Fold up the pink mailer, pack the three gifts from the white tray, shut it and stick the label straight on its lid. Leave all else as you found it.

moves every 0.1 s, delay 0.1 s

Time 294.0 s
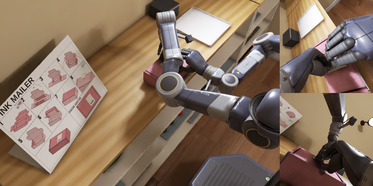C552 R537734473437555554457417535025t516523625i521564626m504563626r488563622l473565609e636727492 L525739481476593472451463421000t513461624i521454622m504454623r488449622l472447609e522691401

R508496491t498503500
R508497491 Li502490504
R509497491499500499500t497503499 Lt500496499
Rt498503499 Li502490504
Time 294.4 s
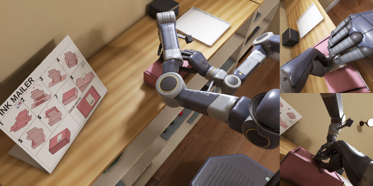C552 R540733470437555554457417535022t514526625i521564626m504563626r488563622l473565609e637727492 L525739481476593472451463421000t513462623i521454622m504454623r488450622l472447609e522691401

R502500498t500504500
hold
R499500500t501502500 Li502490504
Rt501501500
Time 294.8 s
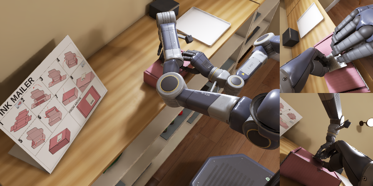C552 R541732470437556554457417536019t514530624i521564626m504563626r488563622l473565609e637727492 L525739481476593472451463421000t513462623i521454622m504454623r488449622l472447609e523691401

Lt500497499i502489504
R501499499
R509494497 Lt500497498
R518489498499500499500
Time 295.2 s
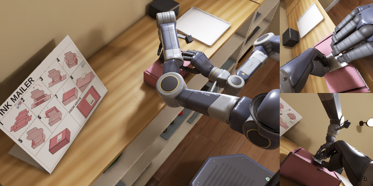C552 R542731469437556554457417536018t515530624i521564626m504563626r488563622l473565609e638727492 L525739481476593472451463421000t513462623i521454622m504454623r488450622l472447609e523691401

R524489512497500496500 Lm499496502
R527492528495500494500e535477523 L497508497
R528494535494499494500e543469525 L498501497
R528494536494499493500e547466520 L499493498
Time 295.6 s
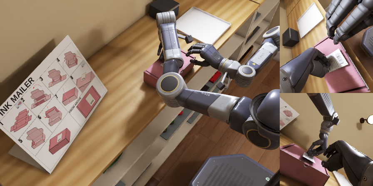C552 R554728479441564550451423541018t515530624i521564626m504563626r488563622l473565609e652718500 L525739481476593471451463421000t513461622i522452623m504452624r488449622l472447609e522691401

R529494535494500493500e550463514 L502486498
R530493534494500494500e551459508 L506482497t500493498i500499500m501501500
R530493534494500494500e551456502 L514486490499499498500t502479491i499511495m501505497
R528493531495500494500e546456497 L520494483498499497500t499509502i499501500m500500501
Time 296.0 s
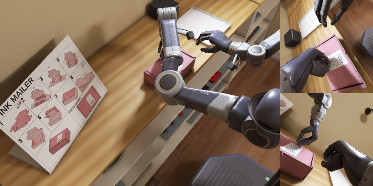C552 R567726495448574543443433547018t515530624i521564626m504563626r488563622l473565609e675700504 L528733479477593470451462421000t514455620i523447624m504450625r488449622l472447609e521689400

R517496518497500496500 L519501482498499497500t499510503i499499502
R505498505 L515505485499499498500
R499500500 L508508491i500501500
L503510496t501500501i500502500
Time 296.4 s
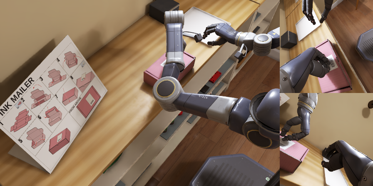C552 R572725500450577540441436549018t515530624i521564626m504563626r488563622l473565609e682693503 L534735473480593468451463421001t513464623i522447626m504450626r488449622l472447609e520693396

L501511498
L500510498t501498500i499502499e500503499
L499510498t501497500i499502499e500502499
L499511497t501497501e500503499
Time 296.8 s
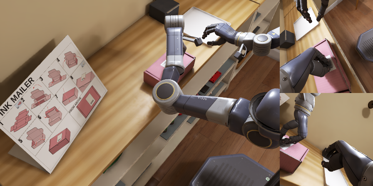C552 R572725500450577541441436549018t515530624i521564626m504563626r488563622l473565609e682693503 L535739473480593469451463421000t514463624i521452624m504451625r488449622l472447609e520694395

L499509497t501497500m500498500
Lt501495500m500497501
Lt501494498i500498501m500498501
L498506496
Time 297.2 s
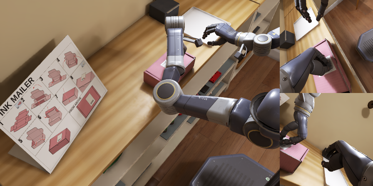C552 R572725500450577541441436549018t515530624i521564626m504563626r488563622l473565609e682693503 L535739474480593469451463421000t513462625i521454624m504453624r488449622l472447609e520694395

L498496496
L497485496499499500500
L495478491503496499500
L492476482506492499500
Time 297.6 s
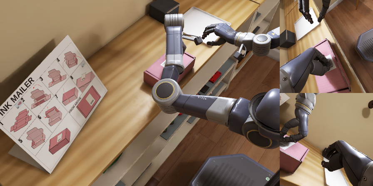C552 R571725500450577541441436549018t515530624i521564626m504563626r488563622l473565609e682693503 L534734472481593469453464420000t514461624i521450625m504451625r488449622l472447609e518693393

L487481473508488498500
L484486469510486497500
L482489468511486497500t501501500i500496501m500495501r500495500l499495501e488513452
L482489468511486498500t501509500i500489501m500487500r500492500l499491501
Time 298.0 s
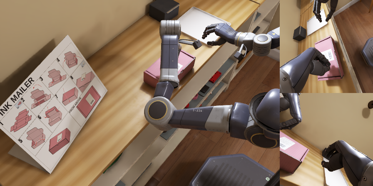C552 R571725500450577541441436549018t515530624i521564626m504563626r488563622l473565609e682693503 L527727460490598481469478407000t514461624i521450625m504450625r488448622l472446609e512697375

L483489467510485498500t501514501i501483501m500482501r500483500l500484500
L483489467510485497500t501513501i500484501m500485500
L483489468510486497500t500508500i500490499m500492500l501492500
L483490468510486497500r500496500l501496500
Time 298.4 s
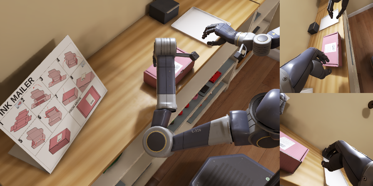C552 R571725500450577541441436549018t515530624i521564626m504563626r488563622l473565609e682693503 L520723447496600495490495401028t515475625i521432626m504431625r488432622l472430609e513705355

L483490468511485498500i500499499e513517459
L485490470510486498500
L491494481506492498500
L497498494
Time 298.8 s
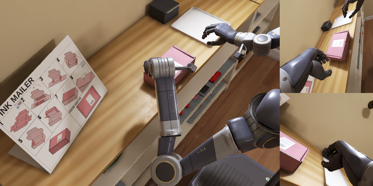C552 R571725499450577541441436549018t515530624i521564626m504563626r488563622l473565609e682693503 L513719435499600509509509401030t515476624i521431625m504431625r487430622l473428609e518712340

hold
hold
hold
hold
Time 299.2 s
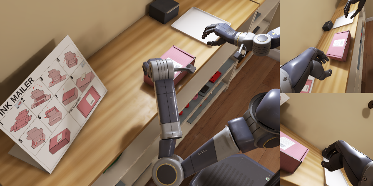C552 R571725500451577541441436549018t515530624i521564626m504563626r488563622l473565609e682693503 L513719436500600509509509401030t515476624i521431625m504431625r487430622l473428609e518712340

Re503508496
Re509524487
Re512535479
Re511538476
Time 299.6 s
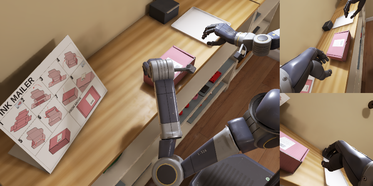C552 R571725500451577541441436549018t515530624i521564626m504563626r488563622l473565609e685702498 L513719436500600509509509401030t515476624i521431625m504431625r487430622l473428609e518712340

Re508537474
Re506535472
Re503533471
Re501532470
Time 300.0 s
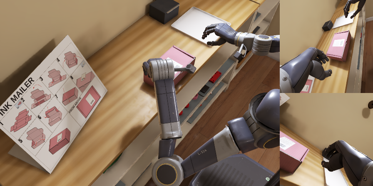C552 R571725500451577541441436549018t515530624i521564626m504563626r488563622l473565609e688717485 L513719436500600509509509401030t515476624i521431625m504431625r487430622l473428609e518712340

Re499530469
Re496528468
R502499500t500497500i500503500m500503500r500503500l500504500e496523472 L501499497500499500500t500503500i500497500m500496500r500496500l500496500
R513494500497499497500t500489500i500511500m500511500r500510500l500510500e507498496 L503497485500494501500t500512500i500488500m500488500r500488500l500490500
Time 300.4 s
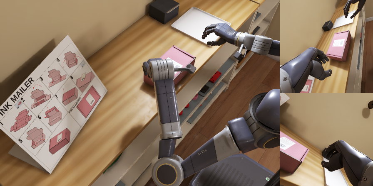C552 R571725500451577541441436549019t515530624i521564626m504564626r488564622l473566609e687729472 L513719435500600509509509401032t515477624i521430625m504430625r487429622l473427609e518712340

R526487500494498493500t500481500i500519500m500514500r500517500l499518500e521471517 L506494470501489501500t500514500i500486500m500486500r500488500l500489500
R532484498494497491500t500483500i500517500m500515500l500514500e527458521 L509492463502487501500r500490500
R533484498493497491500m500511500r500511499e529452516 L509491461502486500500l500496500
R532485499493498491500l500505499e530448511 L507492462501486500500l500496500
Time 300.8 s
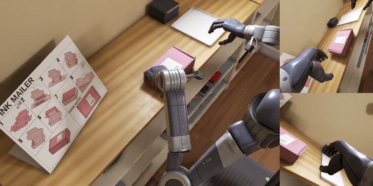C552 R584719499459586532432448552057t515511625i521584626m504581626r488581622l473583610e698713479 L516716421497599511528511405059t515490624i521416625m504416625r487416622l473416609e525715329

R530486499493498491500e529446503 L506493464501487500500
R525488498494498492500e523460496 L505494470501489500500
R519491498495498494500e516473493 L505495477501492500500
R515493499496499496500e510490491 L504496481500493500500
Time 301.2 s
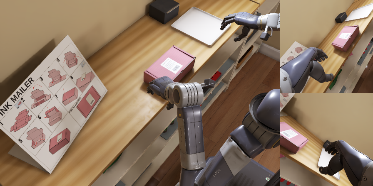C552 R596714499469592523425461554060t515509625i521585626m504584626r488584621l472587609e708695477 L518713408494599512543513411060t515491624i521416625m504416625r487415622l473413609e532718320

R514492500497499496500e494532489 L503496483500494500500
R511495499498499497500e486547490 L503497488500496500500
Re491525495 L502499495
hold
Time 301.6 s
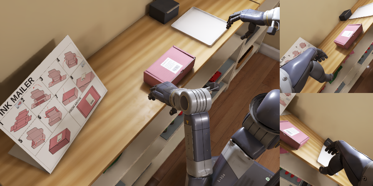C552 R600712498472594520423466554060t515509625i521585626m504584626r488584621l472587609e706707473 L519712403493599512549514414060t515491624i521416625m504416625r487415622l473413609e535719318

hold
hold
L501499499
hold
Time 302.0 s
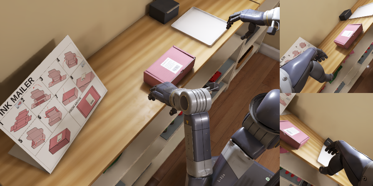C552 R600712498472594520423466554060t515509625i521585626m504584626r488584621l472587609e706707474 L519712403494599512549513414060t515491624i521416625m504416625r487415622l473413609e535719318

hold
hold
hold
hold
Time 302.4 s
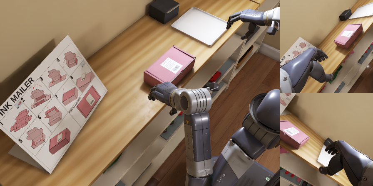C552 R600712498472594520423466554060t515509625i521585626m504584626r488584621l472587609e706707474 L519712403494599512549513414060t515491624i521416625m504416625r487415622l473413609e535719318

done
